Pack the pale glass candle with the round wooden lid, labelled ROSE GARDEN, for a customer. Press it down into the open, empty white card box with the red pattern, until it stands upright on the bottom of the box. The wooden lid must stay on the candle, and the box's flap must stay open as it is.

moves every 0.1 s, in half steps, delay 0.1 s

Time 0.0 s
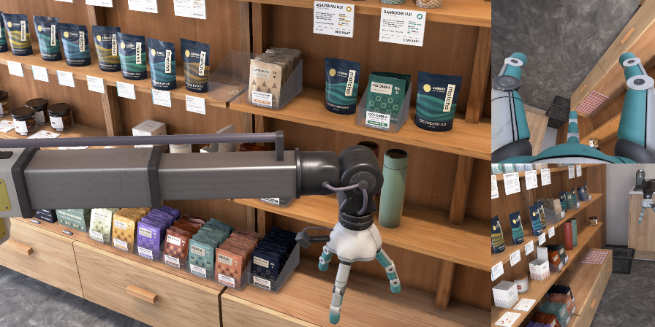C530 R542690463500600500548500588142t500418647i571541647m429541647e517628462

hold
R488500510497494495500t500504500i497498500m503498500
R471498526492484489500t500507500i494496500m506497500
R452496545485472481500t500510500i492495500m508495500
R439492561480462476500t500510500i491495500m509495500
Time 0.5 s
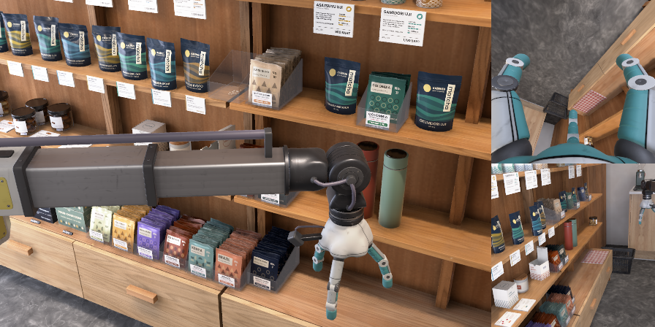C530 R538690466506600496541501591136t500424647i566538647m434538647e512628465

R430486578474454471500t500509500i491495500m509495500
R426480593471448469500t500507500i492496500m508495500
R426474603471442469500t500505500i497498500m503498500
R429468612471440469500t500504500i497498500m503498500
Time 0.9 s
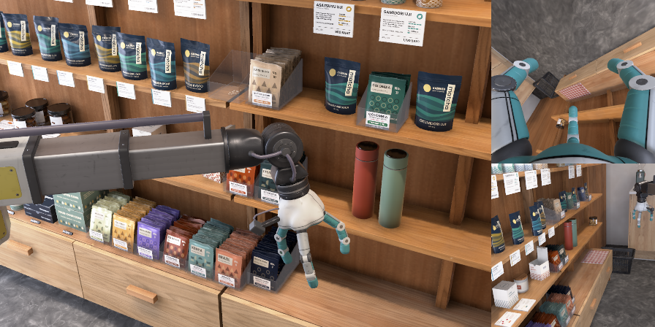C530 R523686486532593483505516599112t500436647i555532647m445532647e479628490

R434464615473442469500t500503501i488493501m512493501
R438462619474444471500t500496500i500500499m501500500
R440464620476446474500t500499499i501501499m499501499
R441462622478448474500t500501499
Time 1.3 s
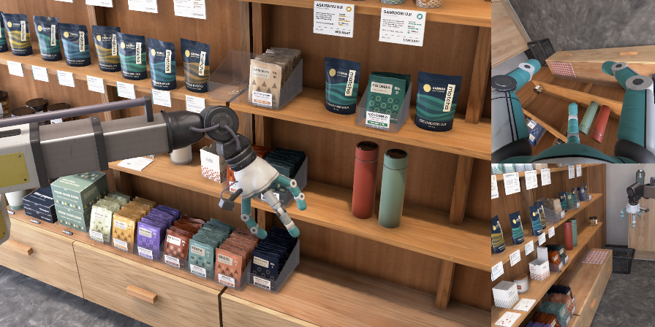C530 R512679507555582484475534590104t500436647i551529647m450529648e458628505

R443462622480448474500
R443464622482450477500
R442464620482454477500
R442464620484456477500
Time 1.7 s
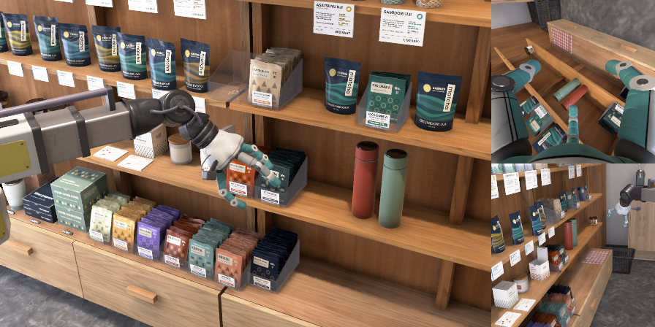C530 R499670535574568497452555568108t500438647i554531646m446531646e433628524

R440466620485456477500
R438468618485456479500
R436468617485458479500
R434468617487460478500
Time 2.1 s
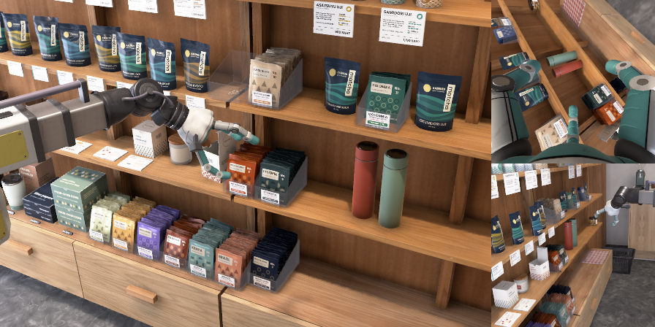C530 R486663560582556514444570545108t500438647i554531646m446531646e417628535

R432468617489460478500
R431468614489460478500
R427470612489462478500
R425470611489462478500
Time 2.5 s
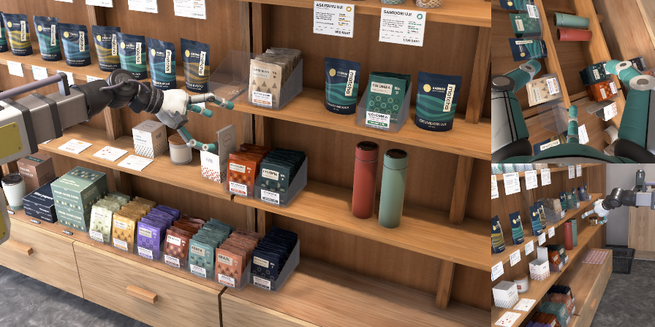C530 R472656585583545532447581523108t500438647i554531646m446531646e405628545

R421472609491464478500
R420472606491464480500
R418474606493464479500
R416472604493466479500
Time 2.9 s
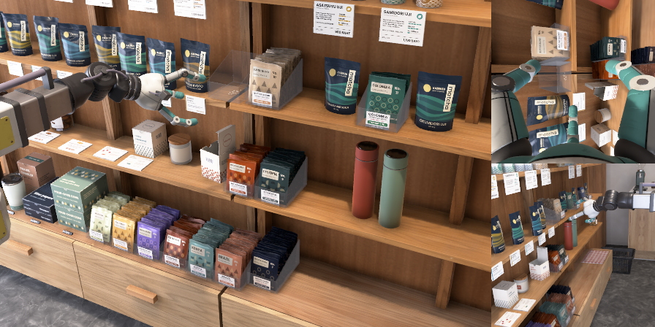C530 R457651605580537548455589507108t500438647i554531646m446531646e396628553

R412474601493466479500
R408474600493466479500
R409474597493468479500
R408476592495468479500
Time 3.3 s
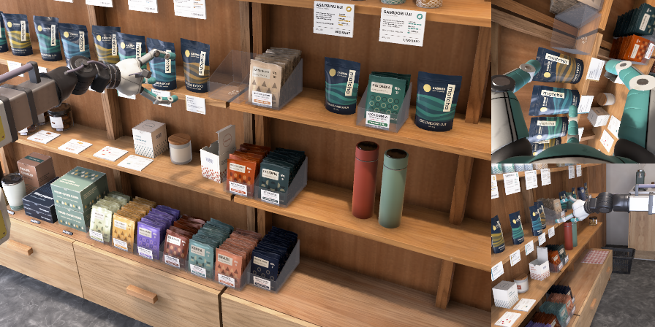C530 R436645629570527566471595492108t500438647i554531646m446531646e382628565

R415478583497472481500
R426482571497476483500
R440486555498480486500
R453490539500484490500
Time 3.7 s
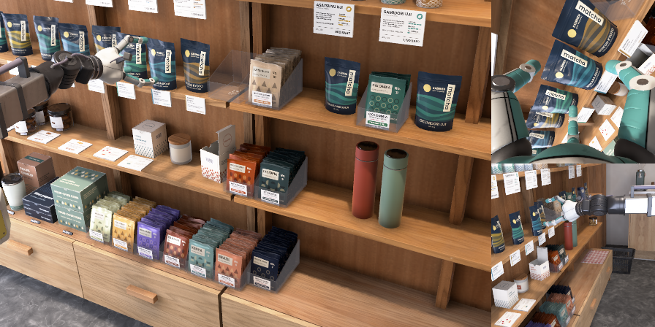C530 R420641644561521577485598485108t500438647i554531646m446531646e374628573

R472492524499490494500
hold
R498498502
hold
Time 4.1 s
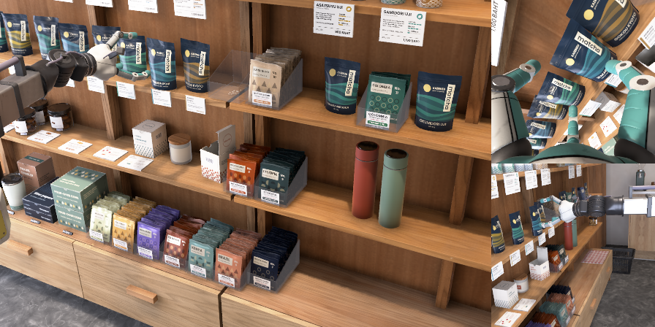C530 R416640647558519579489598484108t500438647i554531646m446531646e373628575

R500500500
R500502500
R500508500e500508500
R500516500e500516500
R500524500e500526500
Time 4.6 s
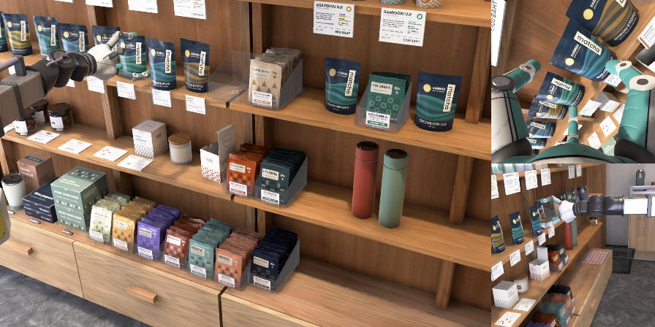C530 R416641647558519579489598484108t500438647i554531646m446531646e373630575

R500532500e500532500
R500540498e500540500
R500548500e500544500
R500554500e500546500
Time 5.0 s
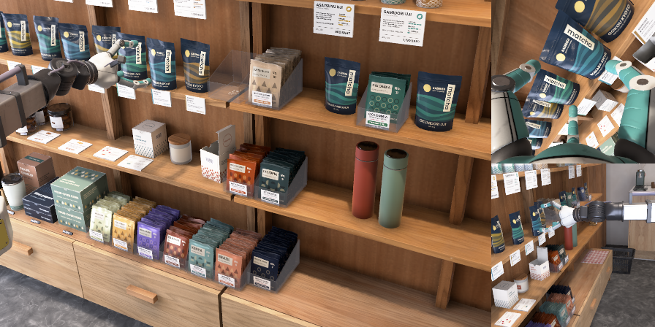C530 R416648647558519579489598484108t500438647i554531646m446531646e373638574

R500558500e502546502
R500558498e502546500
R500552498e500546500
R500552500e500546500
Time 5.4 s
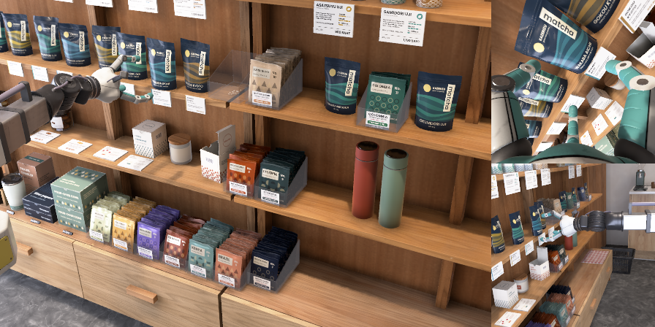C530 R416659647558521579488598483108t500438647i554531646m446531646e373648575

R500550500e500546502
R500554500e500546502
R500554500e500546500
R500552500e500546500
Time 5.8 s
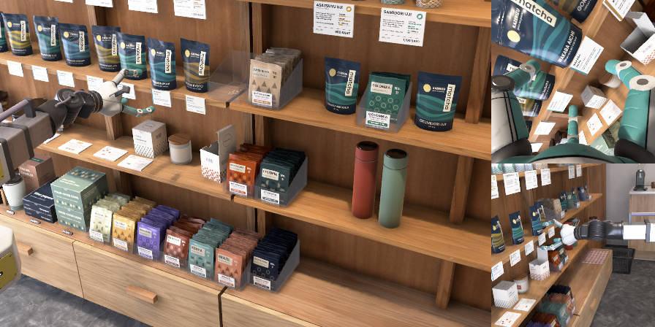C530 R416670647558521579488598483108t500438647i554531646m446531646e373658575

R500552500e500546500
R500552500e500546500
R500550500e500546500
R500550500e500546500
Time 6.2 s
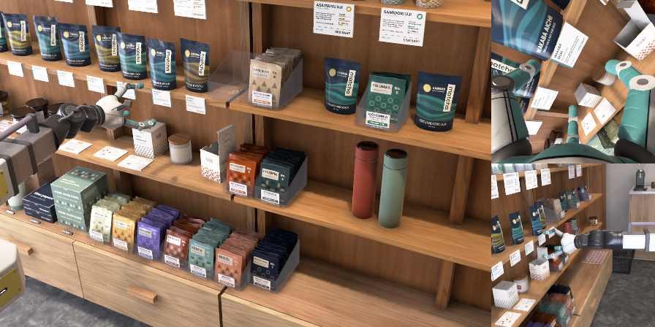C530 R416678647558521579488598483108t500438647i554531646m446531646e373665575

R500550500e500546500
R500552500e500546500
R500552500e500546500
R500550500e500546500
